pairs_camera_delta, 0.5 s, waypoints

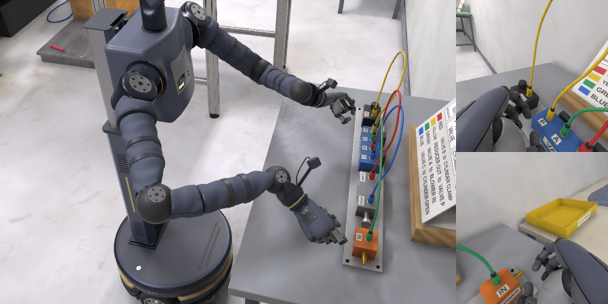R 295 210 1172, 70 45 55, 23 59 -77, 11, tips 21 29 106, 17 65 108, 7 44 66, -10 42 58, -22 41 52. L 414 -112 1505, 62 75 22, -54 61 -58, 11, tips 19 -29 106, 17 -65 108, 6 -44 66, -10 -40 58, -22 -42 53. Base. Camera 1057, -1 -74 -68

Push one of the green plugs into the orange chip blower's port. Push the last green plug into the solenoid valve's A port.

R: position x=-45 y=-13 z=-27 rotation rx=+0.3 ry=-5.9 rz=-5.5 grip=+1 thumb thumb_x=-3 thumb_y=-1 thumb_z=+0 index index_x=+0 index_y=+1 index_z=+0 middle middle_x=+0 middle_y=-1 middle_z=+8 ring ring_x=+0 ring_y=-1 ring_z=+6 little little_x=+1 little_y=-2 little_z=+6 | L: position x=-37 y=-37 z=+2 rotation rx=+0.0 ry=+5.8 rz=+5.2 thumb thumb_x=+0 thumb_y=+1 thumb_z=+0 index index_x=+0 index_y=-1 index_z=+0 middle middle_x=+0 middle_y=+0 middle_z=+7 ring ring_x=+0 ring_y=+0 ring_z=+5 little little_x=+1 little_y=+2 little_z=+6 | base forward=+0 left=+0 turn_left=+0.0
